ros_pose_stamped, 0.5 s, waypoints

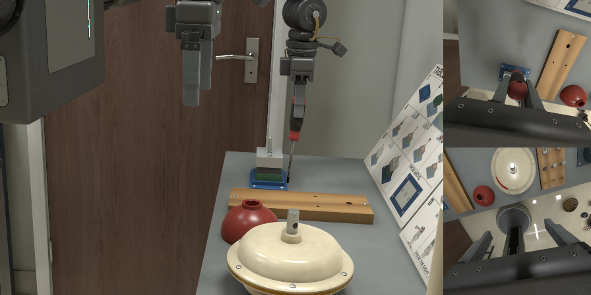R 362 -134 294, 0 0 -100, 0 -100 0, 110. L 521 315 173, 1 1 -100, 5 -100 -1, 32. Base. Camera 475 -918 444, -9 95 -29, 99 11 4
right_pose: {position: {x: 0.3622, y: -0.1343, z: 0.2939}, orientation: {x: -1.000, y: 0.000, z: 0.000, w: 0.000}}
right_gripper: {position: 0.1100}
left_pose: {position: {x: 0.5208, y: 0.3149, z: 0.1730}, orientation: {x: -1.000, y: -0.023, z: -0.006, w: 0.003}}
left_gripper: {position: 0.0319}
base: {forward: 0.0000, left: 0.0000, turn_left: 0.000}

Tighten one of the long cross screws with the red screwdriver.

right_pose: {position: {x: 0.3627, y: -0.1341, z: 0.2938}, orientation: {x: -1.000, y: 0.000, z: 0.000, w: 0.000}}
left_pose: {position: {x: 0.5101, y: 0.3146, z: 0.1710}, orientation: {x: -1.000, y: -0.023, z: 0.003, w: 0.002}}
left_gripper: {position: 0.0278}
